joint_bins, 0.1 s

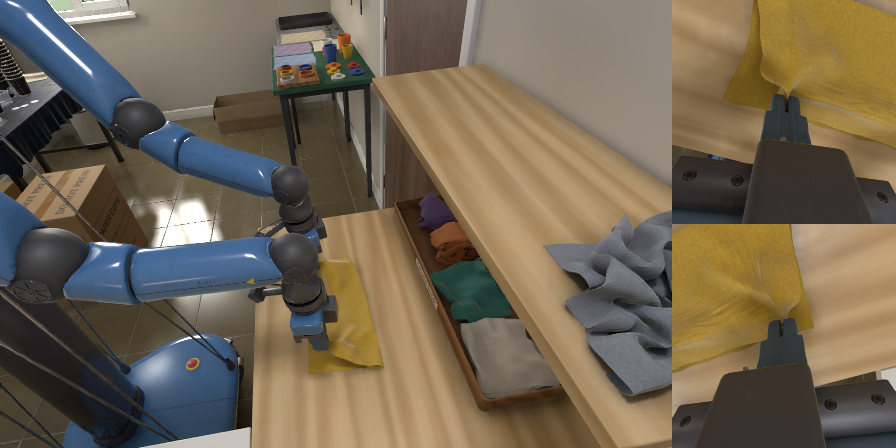R joints -1 19 67 -1 -82 11, 565 -212 63, 7 -1 -100, -17 -99 0, 2. L joints -26 31 47 -3 -75 37, 568 -13 64, 8 2 -100, 17 -98 -1, 2. Torso joints 792. Base. Camera 590 -596 668, 5 76 -65, 99 -13 -8

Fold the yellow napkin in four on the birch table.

128 128 128 128 128 128 10 128 128 128 129 128 128 0 128 128 128 128
